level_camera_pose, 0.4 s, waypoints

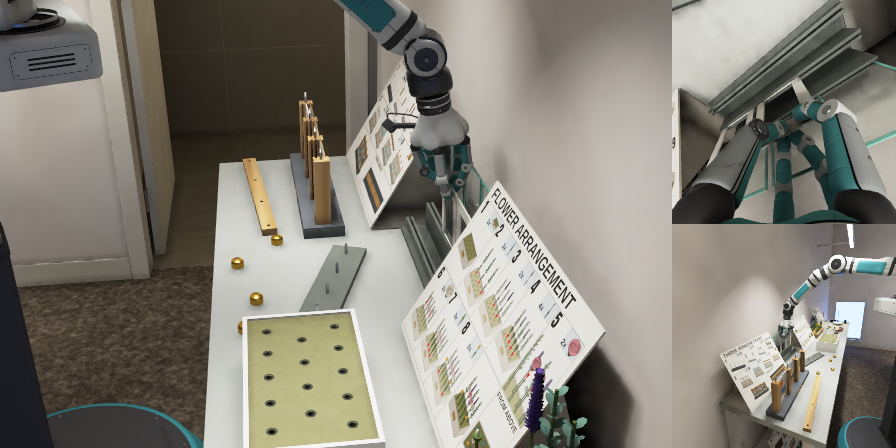R 194 605 1346, 20 98 3, 97 -21 11, 2, tips 0 -6 146, 29 -9 147, 6 8 147, -6 8 147, -29 -10 146. Base. Camera 784, -1 45 89, 100 2 0
R548651586520598503597479511002t500500500i500500500m500500500r500500500l500500500 B500500500

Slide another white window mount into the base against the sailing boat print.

R548651586520598503597479511000t500511491m493490493r508491493
